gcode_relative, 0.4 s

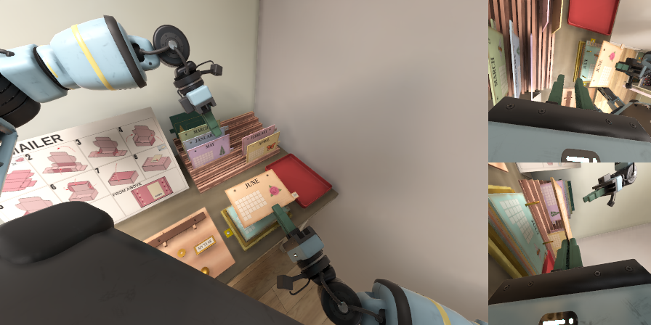R 420 25 114, 62 78 13, -11 -7 99, 3. L 529 251 235, -1 -39 -92, -61 -73 31, 22. Base. Head 22 47. Camera 200 30 515, 63 25 -73, 37 -93 0

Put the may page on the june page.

T1 G91 G1 X3.1 Y0.5 Z-35.9 A-4.1 B4.8 C4.3 S0.1
T2 G91 G1 X16.7 Y49.7 Z-27.3 A12.9 B-8.3 C2.9 S21.8
